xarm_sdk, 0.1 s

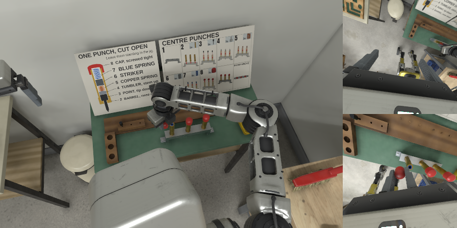R 487 -108 183, 0 0 -100, 37 -93 0, 26. L 472 254 540, 0 0 -100, 0 -100 0, 110. Base. Camera 102 -10 1024, 44 -14 -89, -31 -95 0
right.set_servo_cartesian([487.5, -107.8, 183.0, 179.9, -0.1, 21.9])
right.set_gripper_position(200)
left.set_servo_cartesian([472.3, 253.9, 540.1, -180.0, 0.0, 0.0])
left.set_gripper_position(850)
base.move(0.0, 0.0, 0.0)

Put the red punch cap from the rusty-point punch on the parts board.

right.set_servo_cartesian([482.2, -72.4, 151.0, 179.9, -0.1, 16.4])
right.set_gripper_position(0)
left.set_servo_cartesian([472.1, 254.2, 540.1, -180.0, 0.0, 0.1])
